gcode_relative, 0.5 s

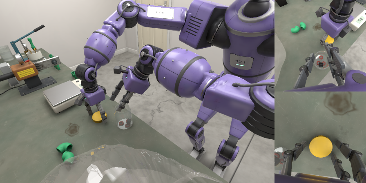R 619 -418 20, 0 0 -100, -4 -100 0, 94. L 566 -284 146, 39 -42 -82, -54 -82 16, 42. Camera 818 138 538, -53 -62 -58, -73 68 -7

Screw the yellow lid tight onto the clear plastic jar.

T1 G91 G1 X-0.1 Y0.5 Z-0.1 A0.5 B-0.1 C0.0 S55.1
T2 G91 G1 X-8.9 Y5.5 Z1.1 A-1.2 B-2.8 C0.0 S82.2
